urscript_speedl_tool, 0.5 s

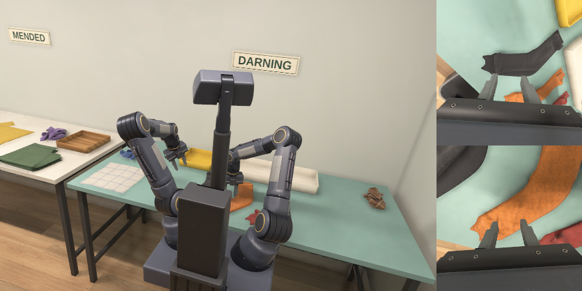R 121 785 1206, 0 100 0, 99 0 13, 42. L -143 665 1257, 24 93 27, 75 -35 56, 44. Base. Camera 861, 3 40 92, 100 -8 0

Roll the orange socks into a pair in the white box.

speedl(in_tool([-0.065, -0.109, 0.014, 0.00, 0.01, -0.65]), a=5) # right
rq_move(159) # right
speedl(in_tool([0.049, -0.007, -0.029, -0.10, 0.03, -0.03]), a=5) # left
rq_move(154) # left
set_base([0.000, 0.000, 0.000])
